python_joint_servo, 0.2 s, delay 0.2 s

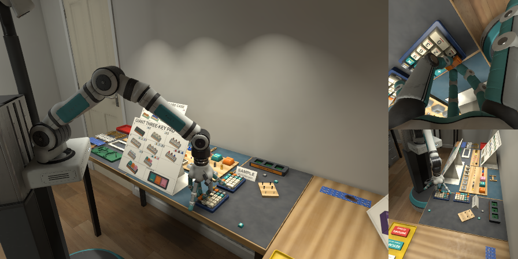R joints 22 47 83 0 50 -144, 637 -230 46, 0 0 -100, -54 84 0, 14, tips 0 -14 146, 108 -35 133, 9 12 147, -9 13 146, -111 -36 131. Torso joints 667. Base. Camera 387 -1035 644, 25 91 -34, 96 -28 -2
arm.servo_j([0.379, 0.812, 1.450, -0.001, 0.879, -2.519])
arm.gripper.move(0.014)
arm.move_thumb(0.000, -0.014, 0.146)
arm.move_index(0.108, -0.035, 0.133)
arm.move_middle(0.009, 0.012, 0.147)
arm.move_ring(-0.009, 0.013, 0.146)
arm.move_little(-0.111, -0.036, 0.131)
torso.move(0.667)
base.move(0.000, 0.000, 0.000)

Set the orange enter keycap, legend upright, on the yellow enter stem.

arm.servo_j([0.379, 0.820, 1.449, -0.004, 0.874, -2.514])
arm.gripper.move(0.012)
arm.move_thumb(0.000, -0.013, 0.146)
arm.move_index(0.109, -0.035, 0.133)
arm.move_middle(0.008, 0.011, 0.147)
